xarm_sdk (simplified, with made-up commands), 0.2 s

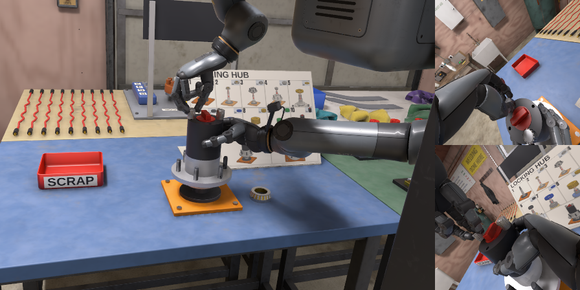R 478 18 164, 41 87 -26, 90 -43 0, 77, tips 17 1 124, 28 94 125, 6 95 124, -17 94 121. L 490 52 238, 1 0 -100, -43 -90 0, 9, tips 17 -35 122, 25 -61 124, 6 -61 124, -13 -40 59. Base. Camera -294 539 505, 76 -55 -36, -56 -83 8
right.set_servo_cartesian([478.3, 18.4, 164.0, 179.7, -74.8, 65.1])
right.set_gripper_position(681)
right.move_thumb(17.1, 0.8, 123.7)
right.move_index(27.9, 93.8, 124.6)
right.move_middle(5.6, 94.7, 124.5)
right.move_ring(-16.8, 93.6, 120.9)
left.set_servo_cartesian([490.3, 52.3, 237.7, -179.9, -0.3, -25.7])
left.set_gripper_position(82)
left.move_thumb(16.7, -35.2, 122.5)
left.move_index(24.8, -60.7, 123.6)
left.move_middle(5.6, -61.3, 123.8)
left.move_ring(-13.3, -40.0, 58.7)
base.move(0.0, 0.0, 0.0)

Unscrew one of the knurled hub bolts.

right.set_servo_cartesian([478.4, 17.4, 164.1, 180.2, -75.0, 64.7])
right.set_gripper_position(550)
right.move_thumb(20.2, 42.6, 118.9)
right.move_index(27.9, 69.8, 124.6)
right.move_middle(4.6, 80.8, 123.5)
right.move_ring(-18.8, 87.1, 121.5)
left.set_servo_cartesian([491.1, 53.2, 237.6, -180.0, 0.0, 1.8])
left.set_gripper_position(0)
left.move_thumb(21.8, -67.6, 106.3)
left.move_index(23.8, -45.8, 117.3)
left.move_middle(5.6, -44.3, 115.7)
left.move_ring(-13.2, -40.5, 57.7)
